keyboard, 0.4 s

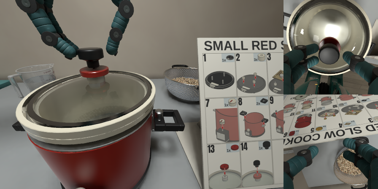R 350 -30 263, 0 100 0, -100 0 4, 40, tips 0 -29 146, 12 28 147, -12 28 146. L -74 15 176, 0 100 -1, 96 0 27, 39, tips 0 29 145, 12 -28 146, -12 -28 146. Base. Head -4 29. Camera 272, 0 48 88, 100 0 0

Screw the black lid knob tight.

L> a2 f1 w1 q51 j1
